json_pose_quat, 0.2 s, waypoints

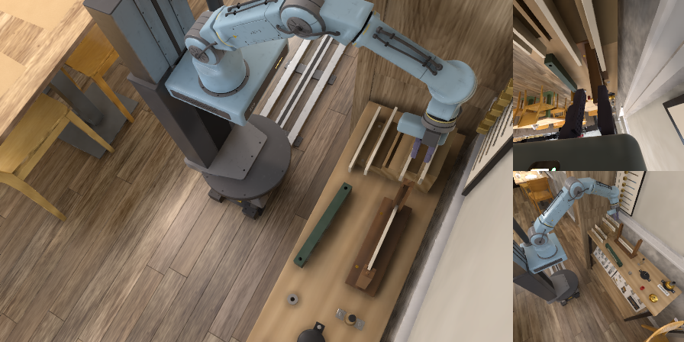R 710 -88 1073, 7 -45 -89, 100 0 8, 19. Base. Camera 682 -569 2021, -30 27 -91, 87 48 -15
{"arm": {"position": [0.710, -0.088, 1.073], "rotation": [0.191, 0.695, 0.680, -0.134], "gripper": 0.019}, "base": [0.000, 0.000, 0.000]}

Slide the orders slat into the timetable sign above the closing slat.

{"arm": {"position": [0.710, -0.075, 1.070], "rotation": [0.197, 0.694, 0.678, -0.138]}}
